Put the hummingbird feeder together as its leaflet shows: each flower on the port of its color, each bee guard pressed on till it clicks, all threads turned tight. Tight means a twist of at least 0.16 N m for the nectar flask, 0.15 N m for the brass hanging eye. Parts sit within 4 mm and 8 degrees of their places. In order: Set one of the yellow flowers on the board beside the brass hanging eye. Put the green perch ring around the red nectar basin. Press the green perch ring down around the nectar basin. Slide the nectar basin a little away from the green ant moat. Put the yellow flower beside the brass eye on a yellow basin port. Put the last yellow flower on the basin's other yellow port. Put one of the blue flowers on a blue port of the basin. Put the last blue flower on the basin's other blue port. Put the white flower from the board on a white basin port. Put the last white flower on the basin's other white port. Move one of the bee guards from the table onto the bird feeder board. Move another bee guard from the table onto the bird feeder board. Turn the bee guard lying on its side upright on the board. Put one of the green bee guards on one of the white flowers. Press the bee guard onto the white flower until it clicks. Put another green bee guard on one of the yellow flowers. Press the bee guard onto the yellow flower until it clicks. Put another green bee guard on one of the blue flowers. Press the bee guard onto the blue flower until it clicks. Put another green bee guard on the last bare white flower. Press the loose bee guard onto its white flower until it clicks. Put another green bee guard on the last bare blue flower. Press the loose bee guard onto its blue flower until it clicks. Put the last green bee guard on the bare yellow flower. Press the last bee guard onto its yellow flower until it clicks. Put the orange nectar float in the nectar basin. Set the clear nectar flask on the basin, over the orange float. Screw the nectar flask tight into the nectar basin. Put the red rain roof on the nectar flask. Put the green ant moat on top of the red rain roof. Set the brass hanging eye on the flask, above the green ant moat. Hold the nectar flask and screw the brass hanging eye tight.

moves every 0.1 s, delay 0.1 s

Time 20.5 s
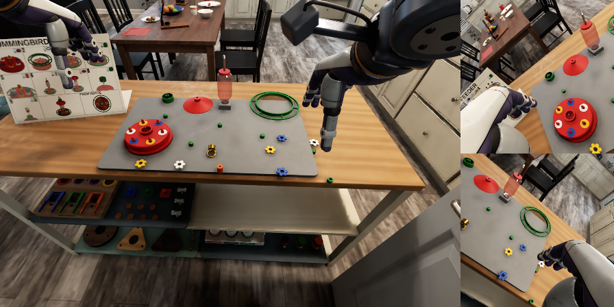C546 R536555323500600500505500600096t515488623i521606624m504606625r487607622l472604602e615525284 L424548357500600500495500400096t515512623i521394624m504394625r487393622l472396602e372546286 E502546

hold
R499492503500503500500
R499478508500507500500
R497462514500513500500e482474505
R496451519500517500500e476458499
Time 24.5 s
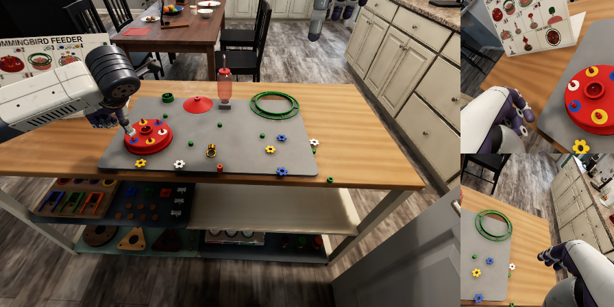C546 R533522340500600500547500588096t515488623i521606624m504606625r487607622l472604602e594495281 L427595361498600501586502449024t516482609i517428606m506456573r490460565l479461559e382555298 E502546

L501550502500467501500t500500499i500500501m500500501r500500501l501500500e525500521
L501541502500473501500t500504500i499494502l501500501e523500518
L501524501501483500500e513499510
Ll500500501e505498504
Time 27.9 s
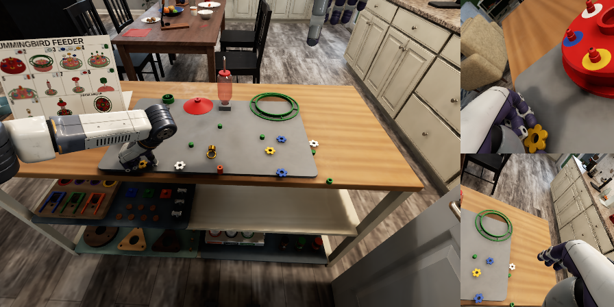C546 R533524340500600500547500588096t515488623i521606624m504606625r487607622l472604602e594495281 L427632364498600500600502497019t516481606i518438608m506457574r490460566l479461560e396560309 E502546

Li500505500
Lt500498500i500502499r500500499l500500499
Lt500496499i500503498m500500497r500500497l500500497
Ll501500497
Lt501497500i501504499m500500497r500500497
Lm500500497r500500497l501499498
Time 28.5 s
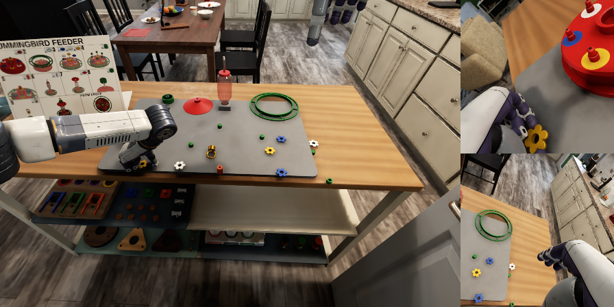C546 R533524340500600500547500588096t515488623i521606624m504606625r487607622l472604602e594495281 L427632364498600500600502497017t516479606i518438607m506456572r490460564l478461557e396560309 E502546

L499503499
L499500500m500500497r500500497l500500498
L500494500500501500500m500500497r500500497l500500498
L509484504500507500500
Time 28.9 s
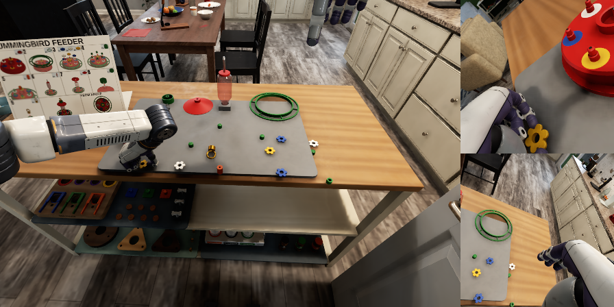C546 R533524340500600500547500588096t515488623i521606624m504606625r487607622l472604602e594495281 L427632363498600500600502497017t517479606i518438608m506456569r490460561l479460555e396560309 E502546

L521473508500514500500t499499499m500499498r500499498l500499498
L539469515500523501500t499500499i500503498r500498500l500499500
L552472520500530501500t500498499i500503499m500500501e524482515
L562480524500533500500l501500501e531486518
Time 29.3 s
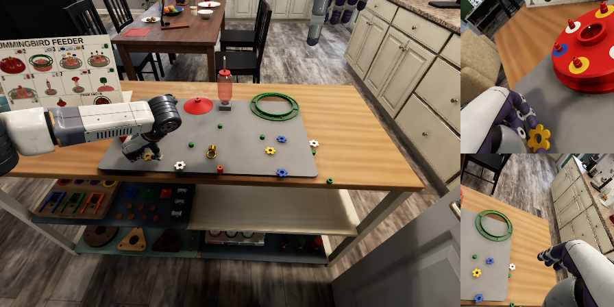C546 R533524340500600500547500588096t515488623i521606624m504606625r487607622l472604602e594495281 L434624366498600500598502481017t516479606i518439608m506456566r490459559l478459553e399556310 E502546

L565487526500534500500r500500501e533489516
L565494526500534500500e534496515
L565498526500534500500e534499513
L565504525500534499500t499498499i500504499e536500512
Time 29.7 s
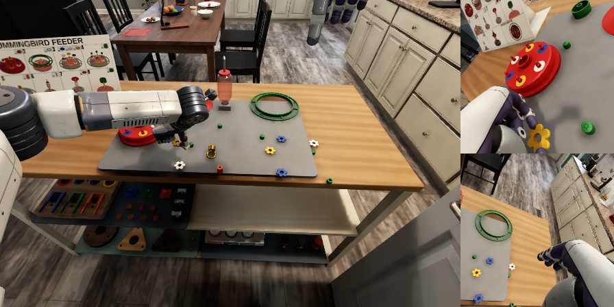C546 R533524340500600500547500588096t515488623i521606624m504606625r487607622l472604602e594495281 L458618375497600501580503440016t517478607i518439608m506456567r490458560l479459554e411551316 E502546

L566509526501534499500
L564514526501534499500i501505498m500500499r500500499
L562518525501534499500t500497498l500500499
L553522521500530499500m500499498r500499498
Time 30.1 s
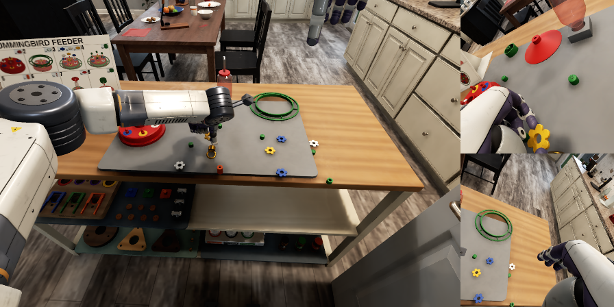C546 R533524340500600500547500588096t515488623i521606624m504606625r487607622l472604602e594495281 L484620385498600502545502411016t516478607i518439608m506456567r490458560l479459554e426553321 E502546

L542522517501524499500e526514502
L525515510501515499500l500500499
hold
L500502501
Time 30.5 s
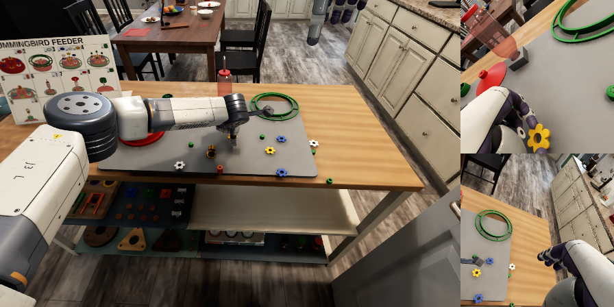C546 R533523340500600500547500588096t515488623i521606624m504606625r487607622l472604602e594495281 L501627391499600502513502401016t517478607i518439608m506455565r490458558l479459553e437558322 E502546

hold
hold
L500505500497500500500
L500509500495500500500
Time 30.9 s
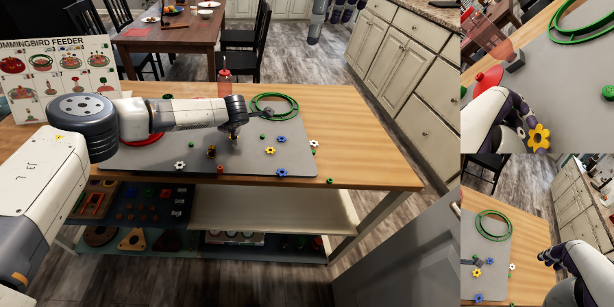C546 R533523340500600500547500588096t515488623i521606624m504606625r487607622l472604602e594495281 L501628392500600503513503401016t517478607i518439608m506455565r490458558l478459553e437558322 E502546

L500511500
L500508501498500501500
L500505500
L500502500
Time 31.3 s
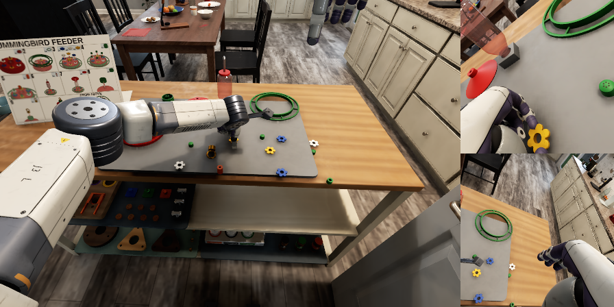C546 R533523340500600500547500588096t515488623i521606624m504606625r487607622l472604602e594495281 L501631392499600498512498401016t517478607i518439608m506455565r490458558l478459552e438560322 E502546

hold
hold
Lt499498499i500504499m500500499
Lt500499500i500501500m500500499
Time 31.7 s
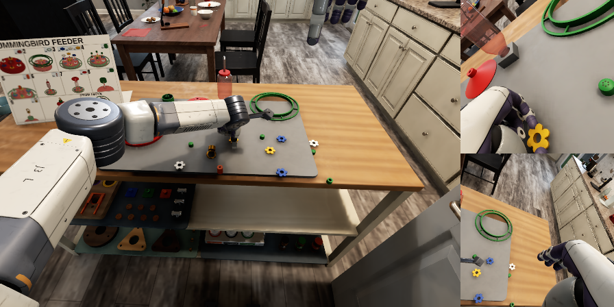C546 R533523340500600500547500588096t515488623i521606624m504606625r487607622l472604602e594495281 L501631392499600498512498401016t517478607i518439608m506455565r490458558l478459552e439561322 E502546

Lt500501500i500499500m500500501
Lt500504500i500497500m500500501
Lt498506500i500495499
Lt497507501i498488499m500501504r500502503l500500502
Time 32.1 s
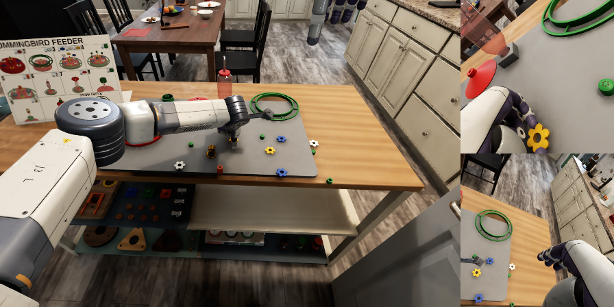C546 R533523340500600500547500588096t515488623i521606624m504606625r487607622l472604602e594495281 L501631392499600497512498401018t517479606i518437608m506455565r490458558l478459552e439561322 E502546

Lt499503500i498486499m500501505r500501505
Lt501498500i498488500m500500506r500500504l501501505
L500498500t501500500i499496500m500500506r500501506l501502506
L500489500t501498500i501505500m500500502r500501503l501501503
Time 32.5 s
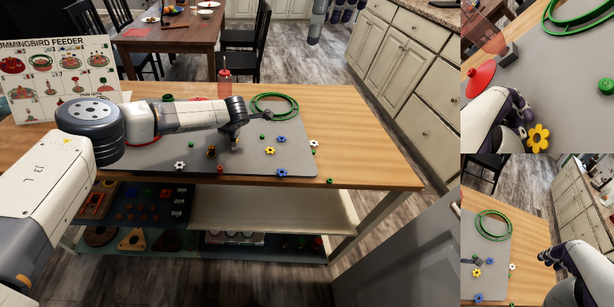C546 R533523340500600500547500588096t515488623i521606624m504606625r487607622l472604602e594495281 L501632392499600498512498401029t515484607i516424607m506456570r490459562l478460555e439561322 E502546

L500479499t501498500i501508499m500500497r500500499l500500499
L500475489m500500497r500500497l501500497
L500478478t501497500i500499501m500500502r500500502l500500502e483482499
L499490469r500500502l500500502e483486499
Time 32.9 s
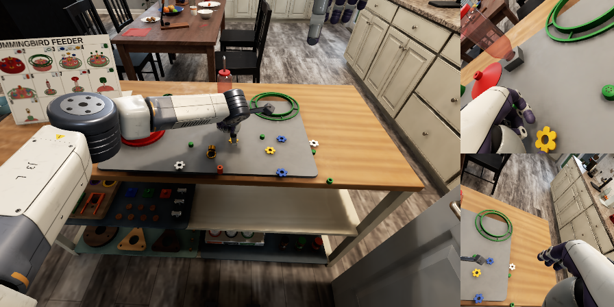C546 R533523340500600500547500588096t515488623i521606624m504606625r487607622l472604602e594495281 L501625390499600498513498401023t516481607i517430606m506456570r490459563l479461557e437557322 E502546

L499499469500500500500r500500502l500500502
L500504478t500500499m500500501r500500501l500500501
L500503491
hold
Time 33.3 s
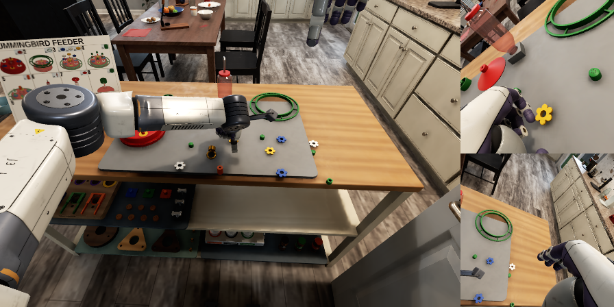C546 R533524340500600500547500588096t515488623i521606624m504606625r487607622l472604602e594495281 L501624380499600498512498401023t517479607i517427608m506456574r490460565l479461559e431554322 E502546

hold
hold
B504500500
B516500500
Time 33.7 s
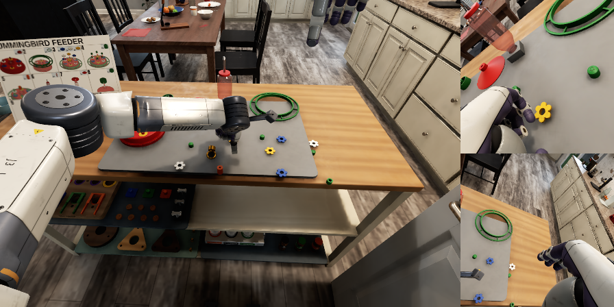C546 R533524340500600500547500588096t515488623i521606624m504606625r487607622l472604602e594495281 L501624379499600498512498401023t517479606i517427608m506456574r490460566l479461560e431554321 E502546

B533500500
B547500500
L500505505 B553500500
B552500500
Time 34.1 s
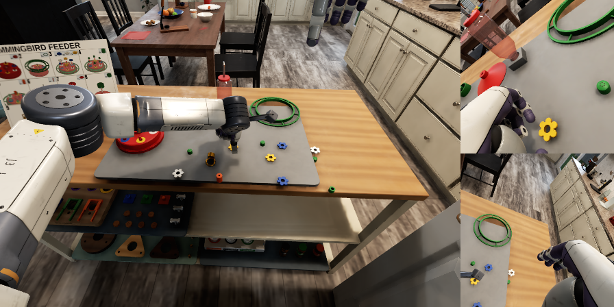C546 R533523340500600500547500588096t515488623i521606624m504606625r487607622l472604602e594495282 L501623380499600498512499401023t517479606i517427608m506456574r490460566l479461560e431554323 E502546

B542500501
B526500501
hold
hold
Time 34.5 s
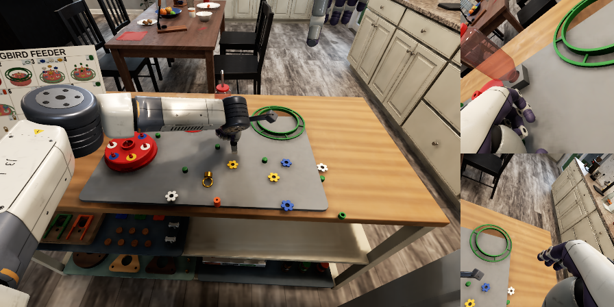C546 R533524340500600499547501588096t515488623i521606624m504606625r487607622l472604602e594495279 L501625379499600497512497401023t517479606i517427608m506456574r490460566l479461560e431554320 E502546

hold
hold
hold
hold
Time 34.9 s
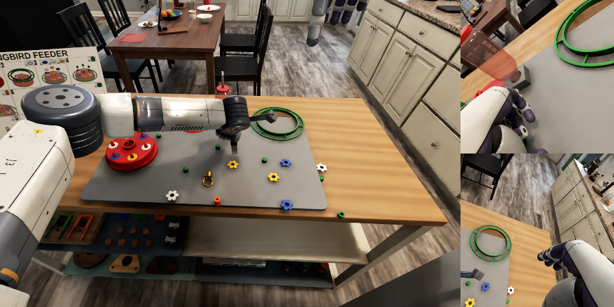C546 R533524340500600500547500588096t515488623i521606624m504606625r487607622l472604602e594495282 L501624379499600498512498401023t517479606i517427608m506456574r490460566l479461560e431555322 E502546

hold
hold
hold
hold
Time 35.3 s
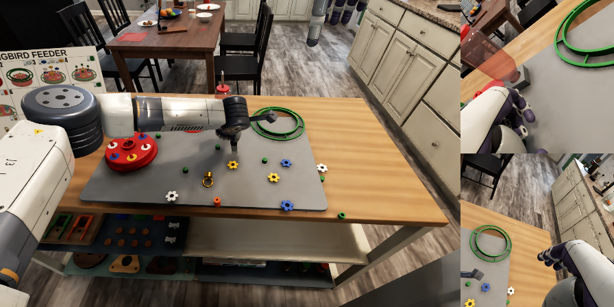C546 R533524340500600500547500588096t515488623i521606624m504606625r487607622l472604602e594495281 L501624379499600498512498401023t517479606i517427608m506456574r490460566l479461560e431554322 E502546

hold
L500494500
L500489500
L500489500
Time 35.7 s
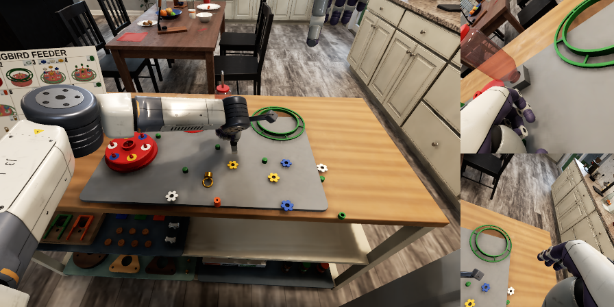C546 R533524340500600500547500588096t515488623i521606624m504606625r487607622l472604602e594495281 L501624379499600498512498401023t517479606i517427608m506456574r490460566l479461560e431554321 E502546

hold
hold
hold
Lt500501502i500499502m500500501
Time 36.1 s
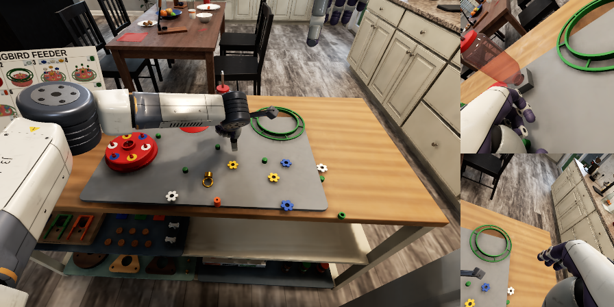C546 R533524340500600500547500588096t515488623i521606624m504606625r487607622l472604602e594495281 L501621379499600498512498401023t517479606i517427608m506456574r490460566l479461560e430553321 E502546

Lt501505509i500492511m500499510
Lt502515516i501478516m499487534
Lt499523516i503469512m499457548
Lt496525509i506477505m500443539
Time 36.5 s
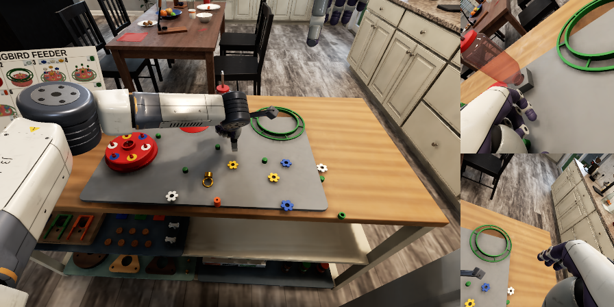C546 R533524340500600500547500588096t515488623i521606624m504606625r487607622l472604602e594495281 L501621379499600498512498401034t518485615i516417619m506456587r490460566l479461560e430553322 E502546

Lt498518501i504489500m501450517
Lt499508499i504501501m501474502
Lt500504499i502501500m501490499
hold
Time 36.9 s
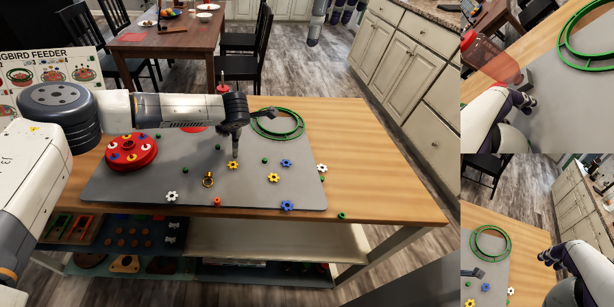C546 R533524340500600500547500588096t515488623i521606624m504606625r487607622l472604602e594495281 L501621379499600498512498401096t515511623i523395624m506396626r490460566l479461560e430553321 E502546

L506496504501504500500t500486501i501510501m500511500
L516489512503512499500t500488501i501510500
L529483521506521498500t500488501m500511500
L539481529508529497500t500490499i500509499m500511499
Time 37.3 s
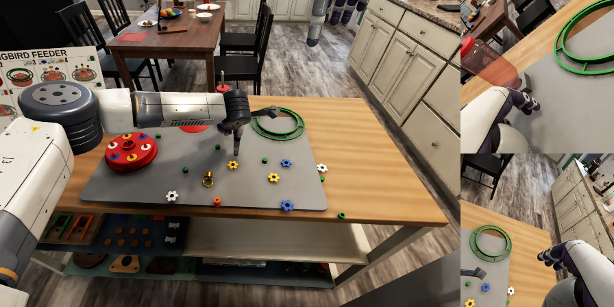C546 R533524340500600500547500588096t515488623i521606624m504606625r487607622l472604602e594495281 L504620381499600499506499400082t515501625i524405626m506403626r490460566l479461560e431553322 E502546

L547485534509533497500t500488500i500511500m500511500e524501502
L549490537510534497500t500488500i500512500m500512500
L548497535510532496500t500488500i500512500m500512500
L541503531508528496500t500490500i500512500m500512500
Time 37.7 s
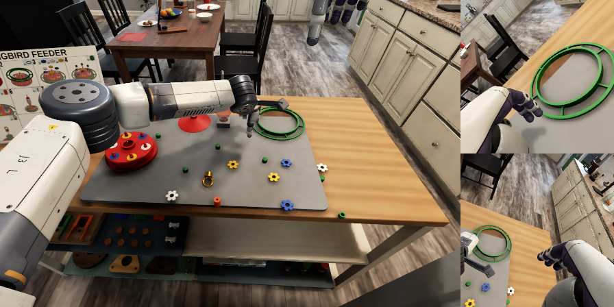C546 R534523340500600500547500588096t515488623i521606624m504606625r487607622l472604602e594495281 L523613395505599510461512409054t515487625i524419625m506417625r490460566l479461560e444555322 E502546

L528506522506520497500t500491500i500512500m500512500
L514504512t500491500i500512500m500512500
L504501504502503499500t500490500i500506500m500511500
L500500500t500491500i500506500m500505500
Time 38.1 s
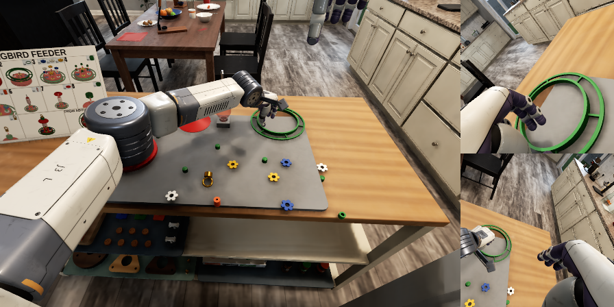C546 R533523340500600500547500588096t515488623i521606624m504606625r487607622l472604602e594495281 L532614402511598515442518421028t515476625i524433626m506433625r490460566l479461560e452560321 E502546

Lt500496500m500503500
Lt500499499m500502499
L501502500m500501500
L503510499500502500500t500499500
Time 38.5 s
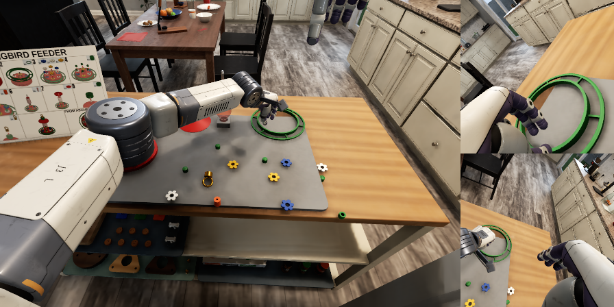C546 R533523340500600500547500588096t515488623i521606624m504606625r487607622l472604602e594495281 L532614403511598515442519421018t515470624i524437626m506437625r490460566l479461560e452560321 E502546

L505519498500503500500
L504524499
L503523501
L502520502
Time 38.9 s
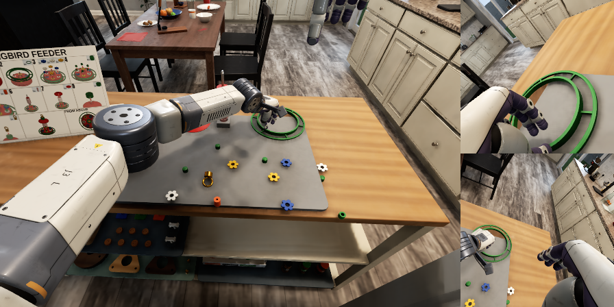C546 R533523340500600500547500588096t515488623i521606624m504606625r487607622l472604602e594495281 L534621402512598515440519422017t515469624i524438626m506437625r490460566l479461560e455565320 E502546

L501516501
L500509501
L500504500
hold
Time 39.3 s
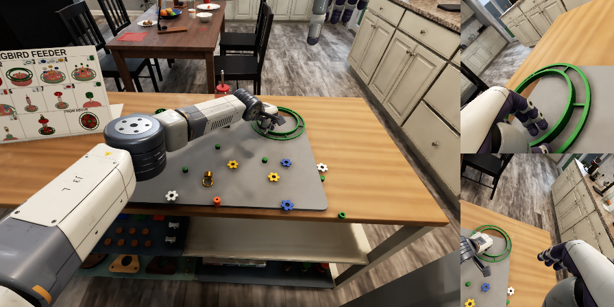C546 R533523340500600500547500588096t515488623i521606624m504606625r487607622l472604602e594495281 L534626403512598515440519422016t515469624i524438626m506437625r490460566l479461560e456568320 E502546

hold
hold
Lt500495500i500506500m500505500
hold
Li500506500m500506500
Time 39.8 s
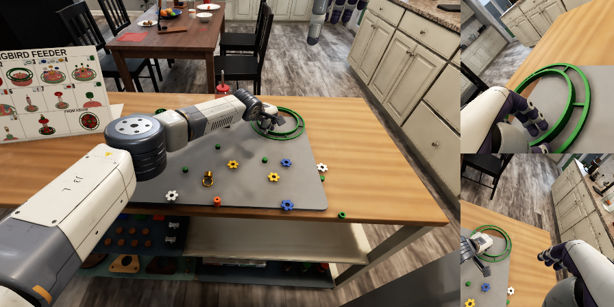C546 R533523340500600500547500588096t515488623i521606624m504606625r487607622l472604602e594495281 L534626403512598515440519422013t515468625i524440626m506440626r490460566l479461560e457568320 E502546

Lt500495500i500506500m500506500
Lt500495500i500506500m500506500
Lt500494500m500506500
Lt500495498i499504498m500502498
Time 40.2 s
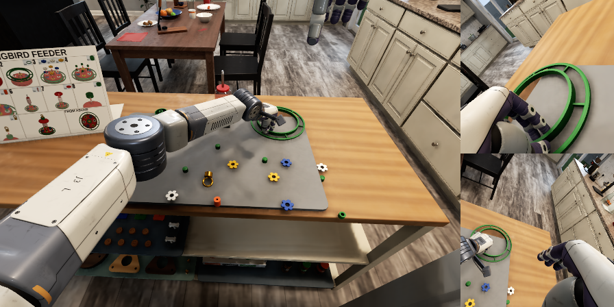C546 R533523340500600500547500588096t515488623i521606624m504606625r487607622l472604602e594495281 L534626403512598515440519422004t515464625i525446627m506446627r490460566l479461560e457568320 E502546

Lt501488495i498506497m500505496r500500498l500500498
Lt502481492i497509496m499507495r500500497
Lt502479492i497509496m499508496l501500497
L500496500t502481493i497510496r500500497l501499497
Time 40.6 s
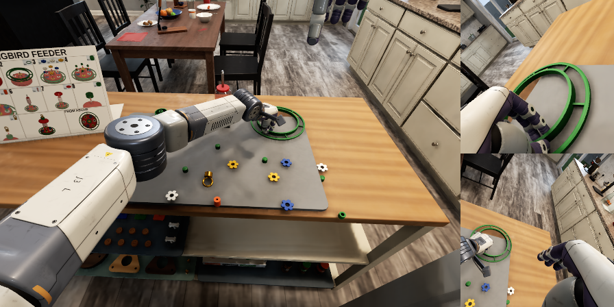C546 R533523340500600500547500588096t515488623i521606624m504606625r487607622l472604602e594495281 L534626403512598515440519422002t515463624i524447626m506446625r490460564l479461558e457568320 E502546

L500487500r500500497
L500477500i498510496l500500498
L499469499r500500497l500500498
L496461498
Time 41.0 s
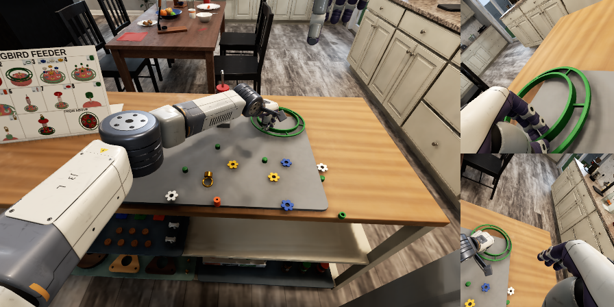C546 R533523340500600500547500588096t515488623i521606624m504606625r487607622l472604602e594495281 L534621402512598515440519422001t515463624i523446626m506446625r491460561l479460555e455566320 E502546

L493453497501502499500m500509495r499500497l500499498
L490447496
L487445495501502499500
L486444494500502499500r500499498l500499498
